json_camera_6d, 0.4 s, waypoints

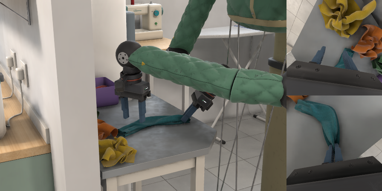R 155 85 1553, -61 75 25, 2 -29 96, 6. L -30 69 1347, 6 94 35, -81 -16 57, 56. Base. Camera 560, -2 -96 -30
{"right": {"position": [0.155, 0.085, 1.553], "rotation": [-0.793, -0.587, -0.161, 0.024, -0.293, 0.956], "gripper": 0.006}, "left": {"position": [-0.030, 0.069, 1.347], "rotation": [-0.588, 0.312, -0.746, -0.807, -0.163, 0.568], "gripper": 0.056}, "base": [0.000, 0.000, 0.000]}

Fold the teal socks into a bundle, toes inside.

{"right": {"position": [0.153, 0.077, 1.550], "rotation": [-0.845, -0.513, -0.149, 0.010, -0.295, 0.955], "gripper": 0.007}, "left": {"position": [-0.030, 0.069, 1.346], "rotation": [-0.588, 0.319, -0.744, -0.807, -0.159, 0.569], "gripper": 0.056}, "base": [0.000, 0.000, 0.000]}
